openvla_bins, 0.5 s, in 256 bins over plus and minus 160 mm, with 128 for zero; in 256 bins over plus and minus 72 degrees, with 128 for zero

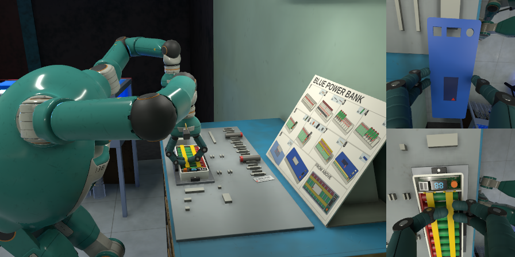R -20 103 1072, 3 95 33, -99 7 -11, 6, tips 0 -13 130, 12 11 131, -12 11 130. L -76 -80 1464, 3 95 32, -99 7 -11, 76, tips 0 48 146, 12 -45 147, -12 -45 147. Base. Camera 481, -2 -95 -32

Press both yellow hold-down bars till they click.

131 118 142 128 128 128 41 128 123 128 128 135 128 128 134 128 128 128 128 128 128 128 124 128 128 128 128 128 128 128 128 128 128 128 128
